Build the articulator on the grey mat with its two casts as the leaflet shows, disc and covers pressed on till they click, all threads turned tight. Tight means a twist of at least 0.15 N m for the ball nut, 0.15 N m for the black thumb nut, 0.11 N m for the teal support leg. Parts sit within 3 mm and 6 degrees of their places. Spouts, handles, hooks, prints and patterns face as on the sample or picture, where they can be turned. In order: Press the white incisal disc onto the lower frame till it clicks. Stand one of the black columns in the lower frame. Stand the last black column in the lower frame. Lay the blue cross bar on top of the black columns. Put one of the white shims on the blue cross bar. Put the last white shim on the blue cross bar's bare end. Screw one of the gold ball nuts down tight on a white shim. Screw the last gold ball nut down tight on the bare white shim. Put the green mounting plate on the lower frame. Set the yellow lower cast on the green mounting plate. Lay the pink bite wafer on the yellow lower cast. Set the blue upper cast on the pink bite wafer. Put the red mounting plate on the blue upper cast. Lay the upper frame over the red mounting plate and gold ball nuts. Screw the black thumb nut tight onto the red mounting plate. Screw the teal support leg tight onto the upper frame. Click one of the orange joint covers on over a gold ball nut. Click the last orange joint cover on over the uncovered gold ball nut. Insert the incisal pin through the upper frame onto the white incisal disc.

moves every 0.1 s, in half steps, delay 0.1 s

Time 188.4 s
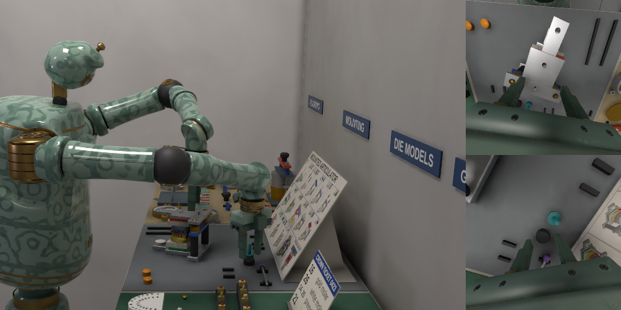C511 R519641602500600500575500566043e470568553 L481610626496600500505500600069e457537690

R500514500500500500475 L575480544498414508493
L577484545496412508500
L573498540496414508493
L569518536494414506500
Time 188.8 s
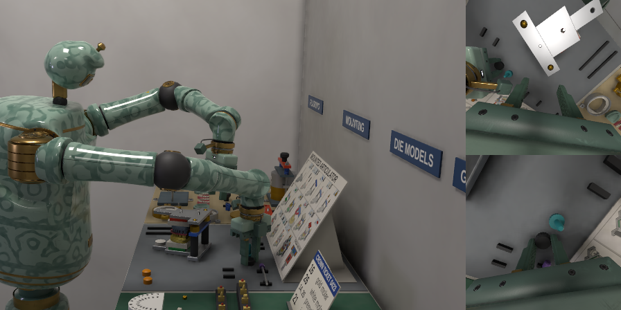C511 R519645602499600500574500567029e470570553 L498606635491599494443500582055e457539693

L563540532494414504493
L557556530492416502500e508542514
R498500500 L547556526492428500500
L535542517496446500500
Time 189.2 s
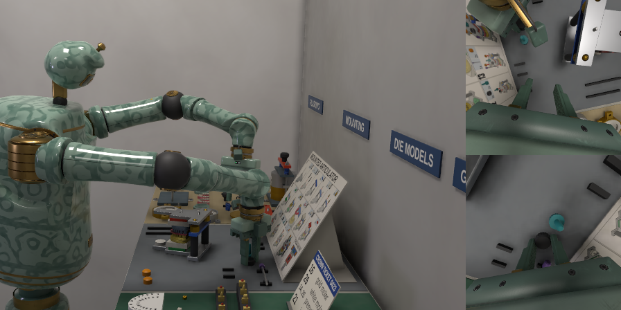C511 R519645602499600500574500567029e470570553 L512613642494598484405499531041e459548695

L520526509498468500500
L506510502498488498500
L502500500500498498497
hold
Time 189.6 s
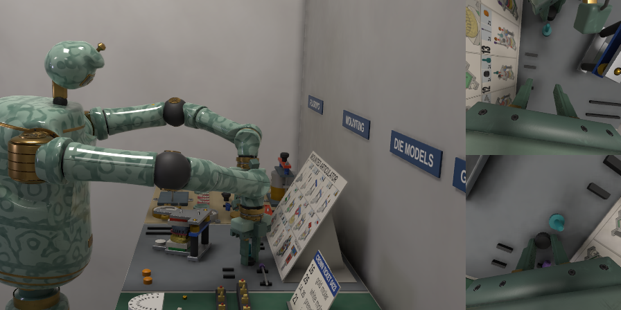C511 R519645602500600500574500567029e470570553 L517619645499598480400500503041e459552696

hold
L498500500
hold
hold
R498482500500498500500
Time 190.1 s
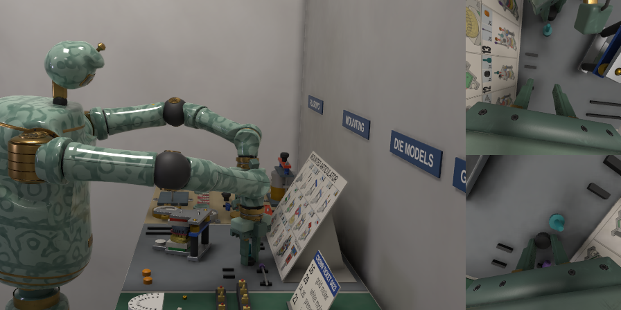C511 R519645602500600500574500567029e470570553 L517619645499598480400500504038e459552696

R496464498500492500500
R478446491500476498500
R454438484500462498500
R435438478500454500500
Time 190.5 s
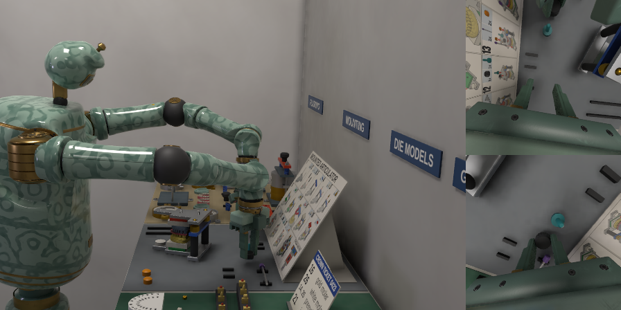C511 R517639601500600500568500573029e470565550 L517620645499598480400500504038e459552696

R425440474498450502500
R421442471498448502500
R419444473500448502500e478460439
R419442483500446502500e478460451
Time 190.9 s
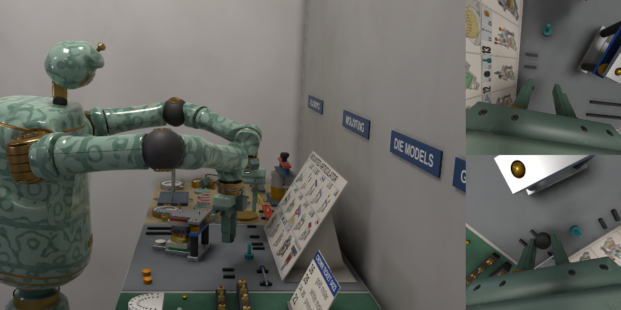C511 R502626596501600500537500593029e466554535 L517619645499598480400500504038e459552696

R424440499498446502500e483462473
R433442532498446502500e494460510
R444450560500446502500
R449468578500446500500
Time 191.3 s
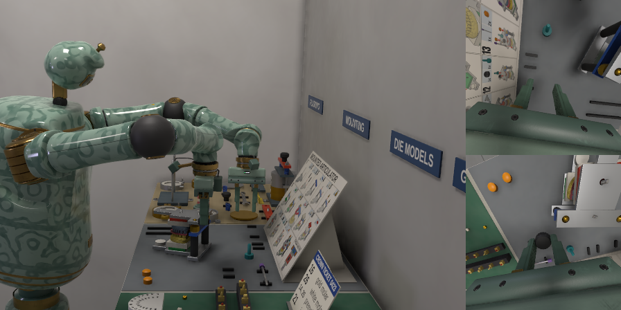C511 R487613597500600500498500600029e463545530 L517619645499598480400500504038e459553696

R449488584500446500500
R451502582500450500500
R453510577502454500500
R466510559502466500500
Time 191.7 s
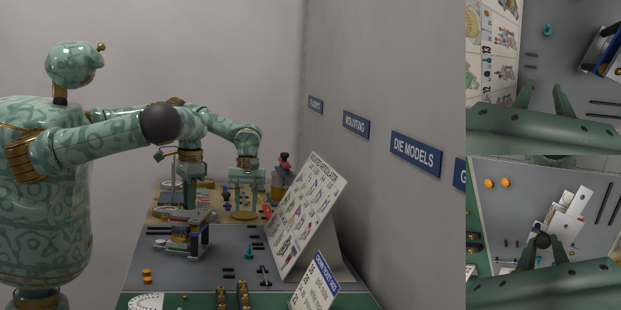C511 R476610614500600499459501591029e465541544 L517619645499598480400500504038e459552696

R477506537500478500500
R487502518500488500500
R494502508
hold
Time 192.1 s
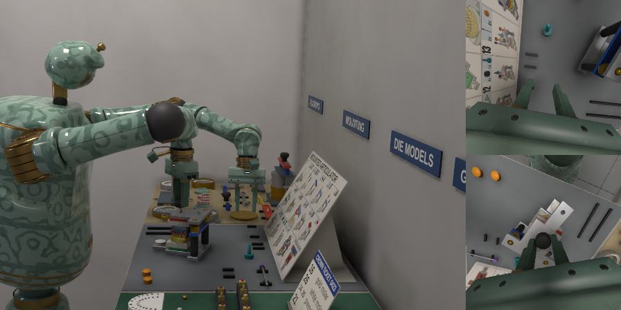C511 R470611624500600499442501582029e466542553 L517619645499598480400500504038e459552696

hold
hold
R500500500
R504504498
R504508498
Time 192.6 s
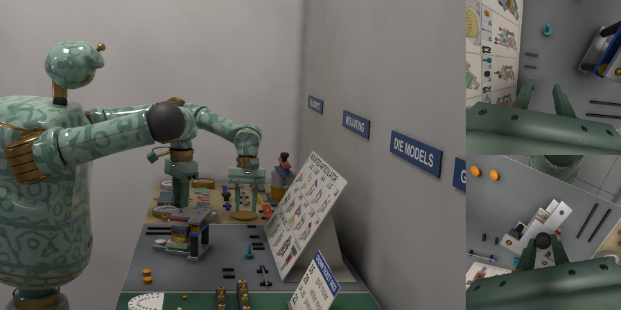C511 R470612624500600500442501582029e466542553 L517619645499598480400500504038e459552696

R502508498
R500508500
R500508500
R500508500
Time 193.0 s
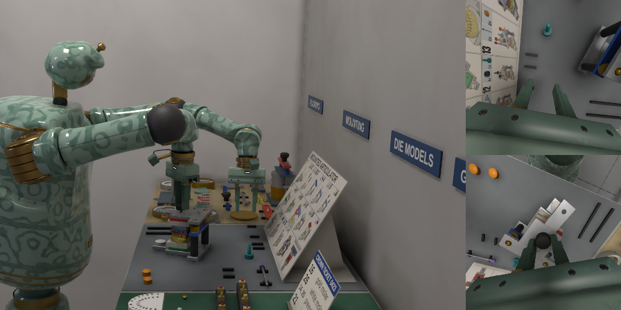C511 R471614624500600500442500582029e467543553 L517619645499598480400500504038e459552696

R498508500
R498506500
hold
hold
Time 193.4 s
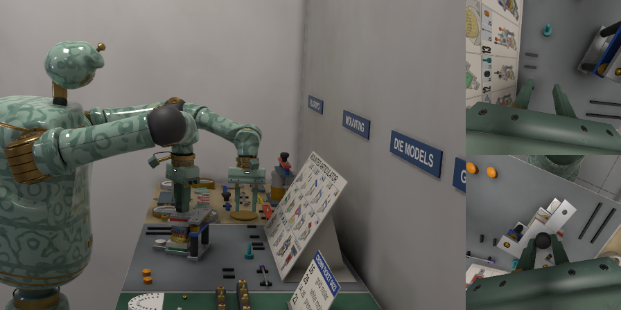C511 R471615624500600500442500582029e467544553 L517619645499598480400500504038e459552696

R498506500
R498510500500506500500
R498510498500542500500
R498510498500580500500
R498510498498600502500
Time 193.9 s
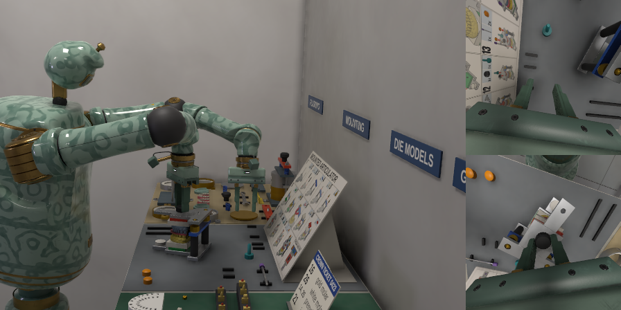C511 R471615624500600500453500588029e467545553 L517619645499598480400500504038e459552696

R498510498498602502500
R498510498500602500500e506528496
R498510498500604500500
R498510498500604500500
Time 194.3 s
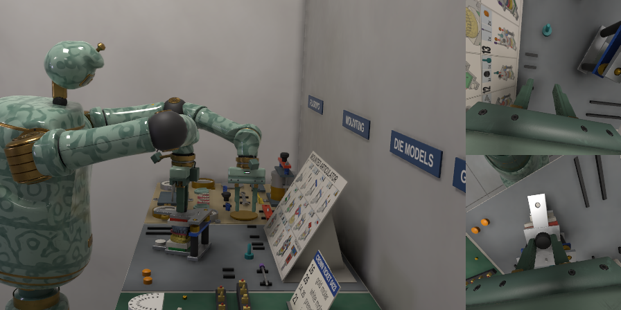C511 R471615624500600500526500597029e468548552 L517619645499598480400500504038e459552696

R498510498500604500500
R498510500500604500500
R498510500500604500500
R498510500500604500500
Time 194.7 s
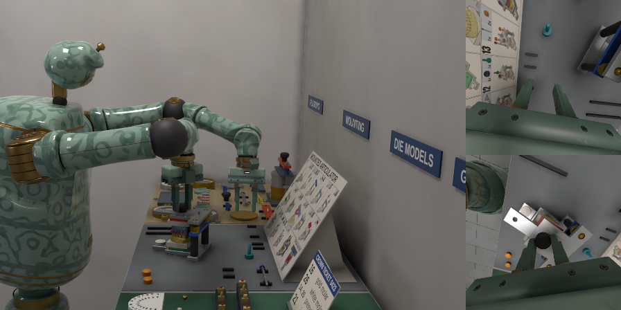C511 R471615623500600500586500550029e468551552 L517619645499598480400500504038e459552696

R498510500500604500500
R498510500500604500500
R498510500500602500500e504534498
R498510500500602500500e504538500
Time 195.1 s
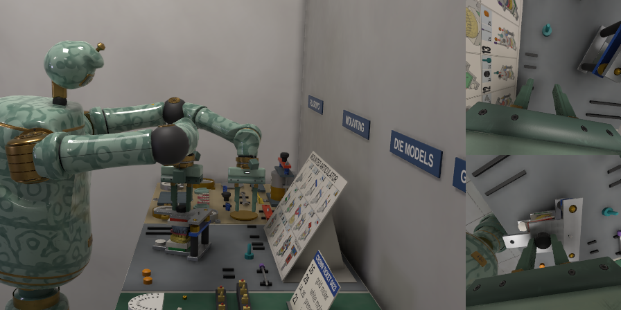C511 R471615623500600500597500475029e469555551 L517619645499598480400500504038e459552696

R498510500498604500500
R498510500498604500500
R498510500500604500500
R500510500500604500500
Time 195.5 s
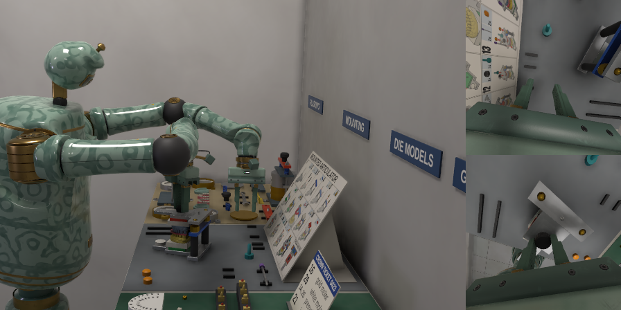C511 R471615624500600499552500415029e470561551 L517619645499598480400500504038e459553696

R500510500498602500500
R500510500498604500500
R500510500500604500500e498540502
R500510498500604500500
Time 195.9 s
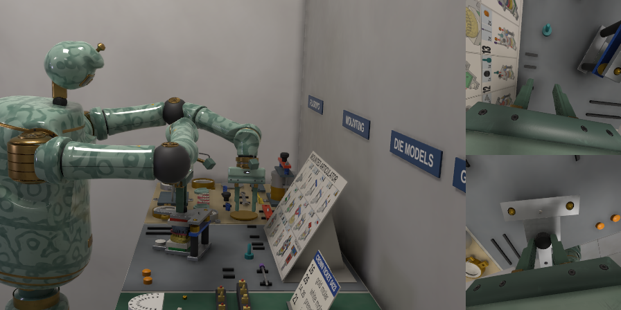C511 R471615624500600499478499402029e470566552 L517619645499598480400500504038e459553696

R500510498500604500500
R500510500500604502500
R500510500500602502500
R500510498498602500500e498524502
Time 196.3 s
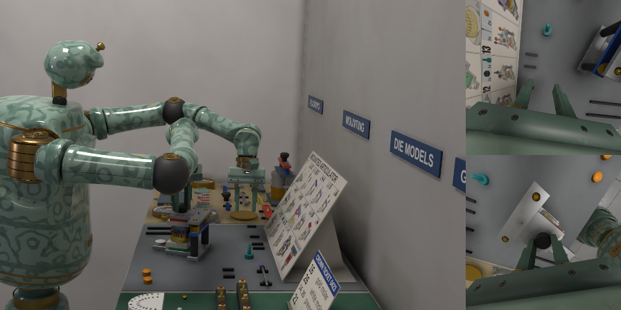C511 R471615624500600500416500446029e469572553 L517619645499598480400500504038e459552696

R500510498498596500500e498520502
R500506498500562500500
R500502498500524500510
R500500498
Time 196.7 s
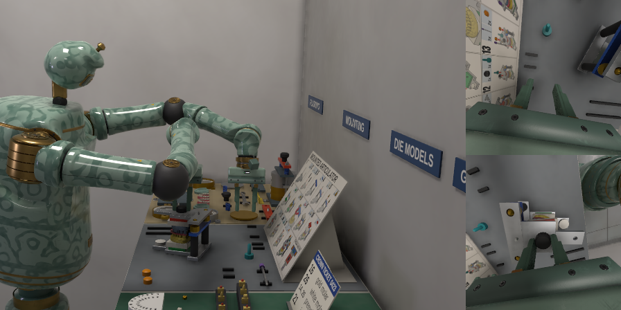C511 R471615624500600500400500506029e469576553 L517619645499598480400500504038e459552696

hold
R498498500
R498498500500492500500
R498498500500456500500
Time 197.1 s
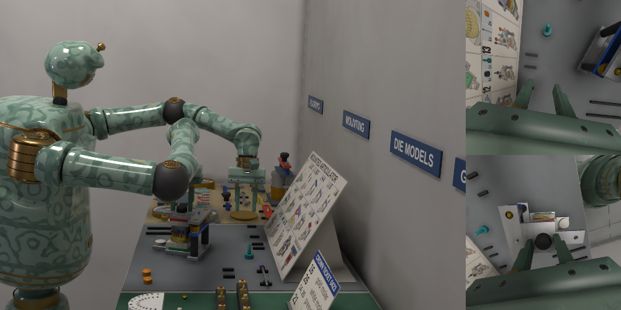C511 R471615624500600499400500508039e469576553 L517619645499598480400500504038e459552696

R498500500500416500500
R498500500502398500500
R498498500502396500500
R498498498500394500500
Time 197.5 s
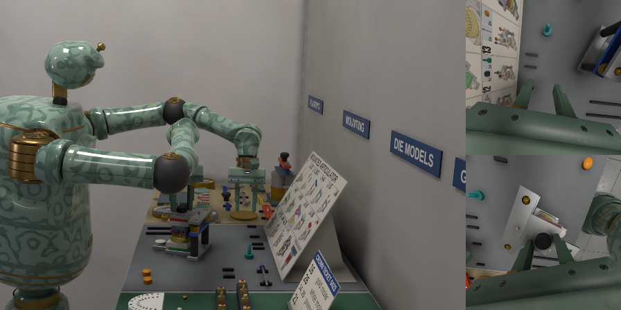C511 R471615624500600500414499449039e469571553 L517619645499598480400500504038e459552696

R498500498500394500500
R498500500502394500500
R498498500502394500500
R498498498502396500500e500480498
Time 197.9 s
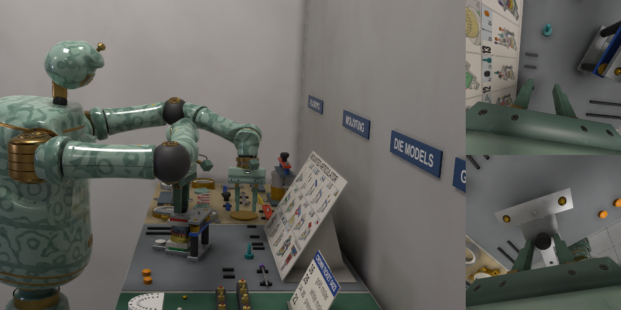C511 R471616624500600499478499403039e470565552 L517619645499598480400500504038e459552696

R498498498500396500500
R500498500500394500500
R500498500502394500500
R498500500502394500500
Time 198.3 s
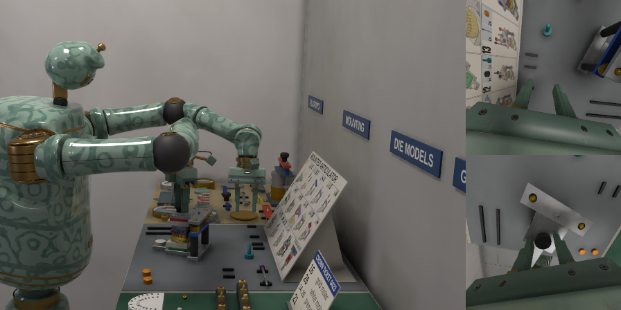C511 R471615623499600499554499416039e470559551 L517619645499598480400500504038e459553696

R500500498502394500500
R500498500502396500500
R500498500500396500500
R500498500500394498500
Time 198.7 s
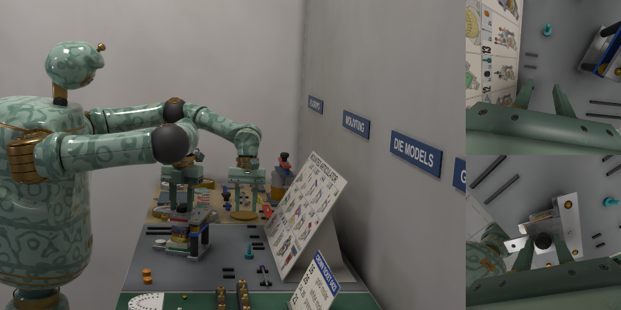C511 R471615623500600500598500480039e469554551 L517619645499598480400500504038e459553696

R500500500502394500500
R500500500502394500500
R500500500500394500500
R498498502500396500500
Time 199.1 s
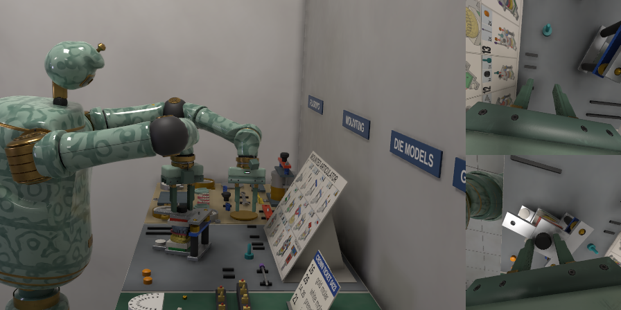C511 R471615623500600500582500557039e468550552 L517619645499598480400500504038e459553696

R498498502500396500500e498492502
R500498500500394500500
R500500500502394500500
R500500502502394500500
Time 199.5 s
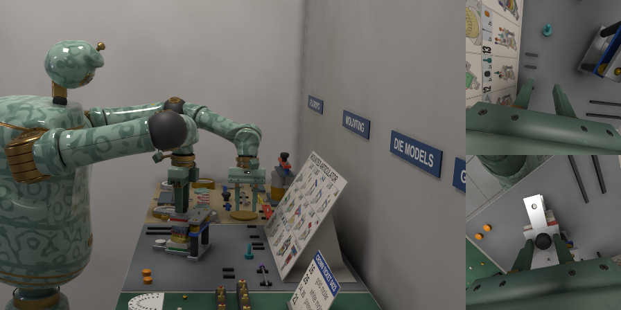C511 R471615623500600499517501599039e468547553 L517619645499598480400500504038e459552696

R498498502500394500500
R498498502500394500500
R498498500500402500500
R498500500500440500500
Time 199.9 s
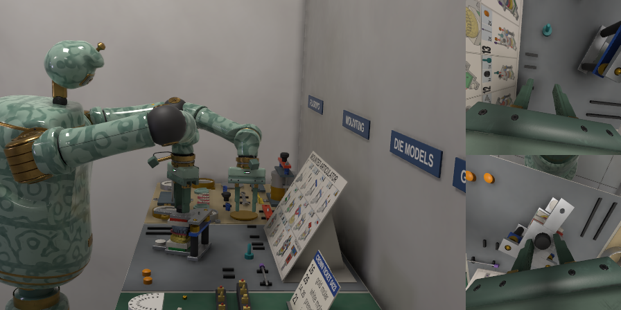C511 R471615624499600499442500581039e467544554 L517619645499598480400500504038e459552696

R498500500500478500500
hold
hold
R500498500500500500479
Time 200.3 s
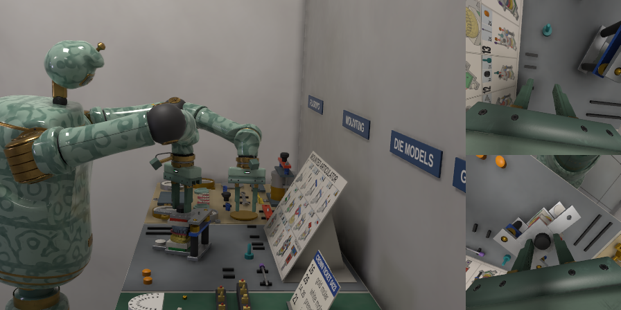C511 R471615624499600499428500569039e467543554 L517619645499598480400500504038e459552696

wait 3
R498500500
R498504500
R498508500500508498500
R500508498500546500500
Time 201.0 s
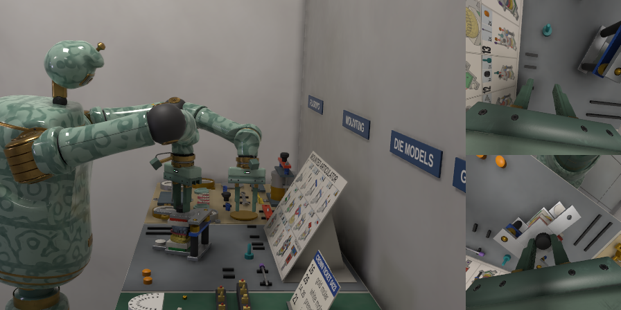C511 R471615624499600499428500569029e467543554 L517619645499598480400500504038e459552696

R500508498500584500500
R500508498498602500500
R500508498498606500500
R500508498500606500500e506524496
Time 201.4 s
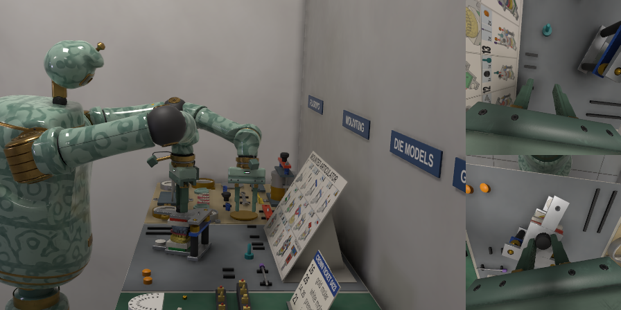C511 R471615624500600499472500596029e467544553 L517619645499598480400500504038e459552696

R500508498500606500500e506526494
R500508498500608500500
R498508498498608500500
R498508498498608500500
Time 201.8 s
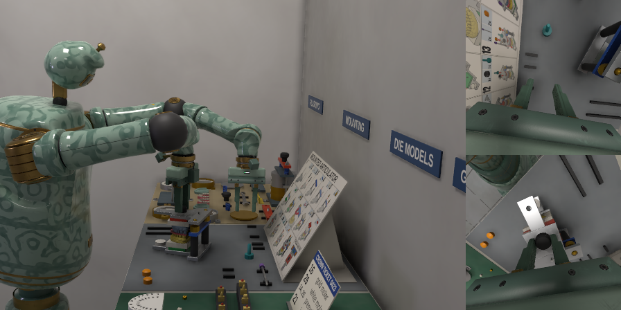C511 R471615624499600500549501587029e468548552 L517619645499598480400500504038e459552696

R498508498500606500500
R498508498500606500500
R498508498498608500500
R498508498498608500500e504528496
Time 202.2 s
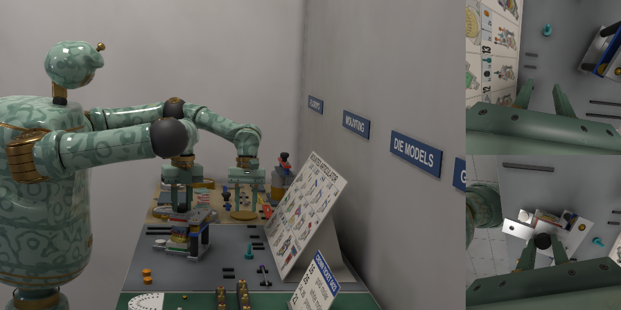C511 R471616623499600500597501526029e468551552 L517619645499598480400500504038e459552696

R498508498498608500500e504532494
R498508498498608500500e504532498
R498510498498606500500
R498510498498606500500
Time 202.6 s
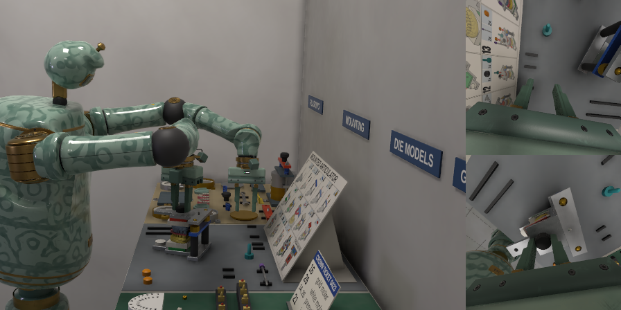C511 R471616624499600500585500448029e469556551 L517619645499598480400500504038e459552696

R498510498498608500500
R500510498498608500500
R500510498498608500500
R500510500498608500500
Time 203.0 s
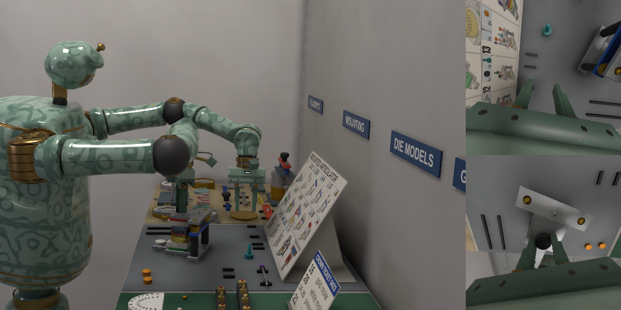C511 R471616624499600500523500403029e470561551 L517619645499598480400500504038e459552696

R500510500498606500500e500536504
R500510498498606500500e500540504
R500510498498608500500
R500510498498608500500
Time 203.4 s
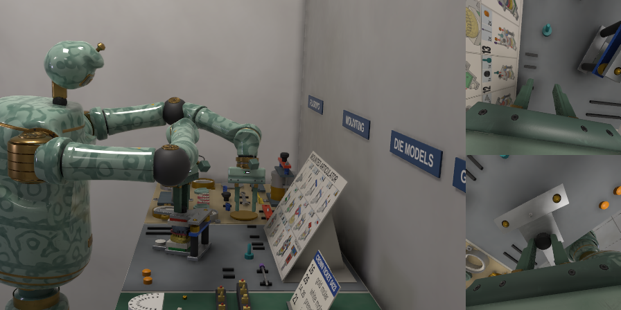C511 R471616624500600500446500416029e470568552 L517619645499598480400500504038e459553696

R500510498498608500500
R500510498498606500500
R500508498500600500500
R500504498500564500500
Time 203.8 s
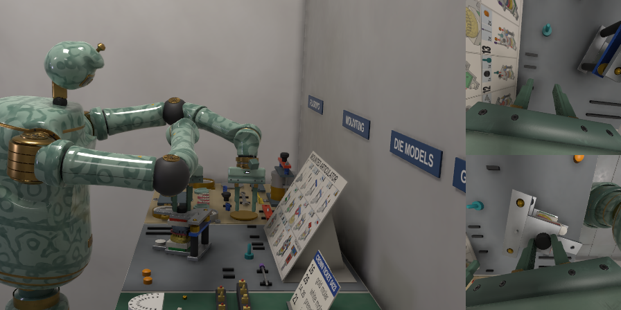C511 R471616624500600499402500480029e469573553 L517619645499598480400500504038e459553696

R500500498500524500510
hold
hold
hold
